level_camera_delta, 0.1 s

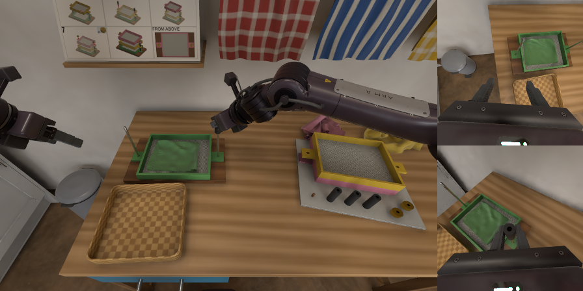R -2 396 468, -46 71 54, 76 0 65, 21. L -383 340 331, 17 89 42, 97 -8 -23, 69. Base. Head 0 47. Camera 595, 0 73 68, 100 0 0

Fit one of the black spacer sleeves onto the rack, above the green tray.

R500504500500500500479 L500500500 B500500500
